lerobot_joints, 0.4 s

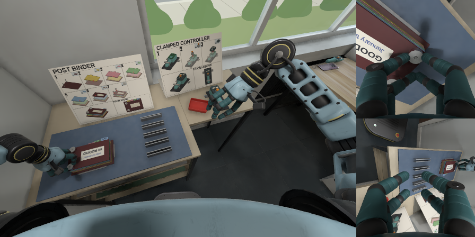R joints 45 53 -35 115 -77 96 124, 390 -144 275, -19 54 -82, -27 78 57, 19, tips 19 -18 131, 19 18 131, -19 18 131, -19 -18 131. L joints 10 106 -55 119 76 -42 -11, 293 467 66, 6 7 -100, -78 63 0, 17, tips 19 17 130, 19 -17 130, -19 -4 126, -19 6 126. Torso joints 822. Base. Camera 124 -1 651, 54 -3 -84, -5 -100 0
{"right_j1.pos": 44.7, "right_j2.pos": 53.0, "right_j3.pos": -35.1, "right_j4.pos": 114.9, "right_j5.pos": -77.3, "right_j6.pos": 96.0, "right_j7.pos": 124.2, "right_grip.pos": 17, "right_thumb_x.pos": 18.6, "right_thumb_y.pos": -18.0, "right_thumb_z.pos": 131.1, "right_index_x.pos": 18.6, "right_index_y.pos": 17.7, "right_index_z.pos": 131.3, "right_middle_x.pos": -18.6, "right_middle_y.pos": 17.8, "right_middle_z.pos": 130.7, "right_ring_x.pos": -18.6, "right_ring_y.pos": -18.3, "right_ring_z.pos": 130.8, "left_j1.pos": 9.8, "left_j2.pos": 106.4, "left_j3.pos": -54.8, "left_j4.pos": 119.2, "left_j5.pos": 75.5, "left_j6.pos": -42.3, "left_j7.pos": -11.0, "left_grip.pos": 15, "left_thumb_x.pos": 18.9, "left_thumb_y.pos": 16.7, "left_thumb_z.pos": 129.9, "left_index_x.pos": 18.6, "left_index_y.pos": -16.7, "left_index_z.pos": 130.2, "left_middle_x.pos": -18.6, "left_middle_y.pos": -4.1, "left_middle_z.pos": 125.8, "left_ring_x.pos": -18.6, "left_ring_y.pos": 5.8, "left_ring_z.pos": 126.3, "t1.pos": 821.7, "forward.pos": 0.0, "left.pos": 0.0, "turn_left.pos": 0.0}

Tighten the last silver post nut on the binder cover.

{"right_j1.pos": 44.6, "right_j2.pos": 53.1, "right_j3.pos": -35.0, "right_j4.pos": 115.0, "right_j5.pos": -77.2, "right_j6.pos": 95.9, "right_j7.pos": 124.2, "right_grip.pos": 17, "right_thumb_x.pos": 18.6, "right_thumb_y.pos": -17.9, "right_thumb_z.pos": 131.1, "right_index_x.pos": 18.6, "right_index_y.pos": 17.6, "right_index_z.pos": 131.4, "right_middle_x.pos": -18.6, "right_middle_y.pos": 17.9, "right_middle_z.pos": 130.6, "right_ring_x.pos": -18.6, "right_ring_y.pos": -18.4, "right_ring_z.pos": 130.8, "left_j1.pos": 9.4, "left_j2.pos": 106.6, "left_j3.pos": -54.6, "left_j4.pos": 119.4, "left_j5.pos": 75.9, "left_j6.pos": -41.3, "left_j7.pos": -19.1, "left_grip.pos": 2, "left_thumb_x.pos": 18.8, "left_thumb_y.pos": -7.6, "left_thumb_z.pos": 118.6, "left_index_x.pos": 21.6, "left_index_y.pos": 21.3, "left_index_z.pos": 105.2, "left_middle_x.pos": -18.6, "left_middle_y.pos": 19.4, "left_middle_z.pos": 110.6, "left_ring_x.pos": -18.6, "left_ring_y.pos": -17.8, "left_ring_z.pos": 111.0, "t1.pos": 821.7, "forward.pos": 0.0, "left.pos": 0.0, "turn_left.pos": 0.0}
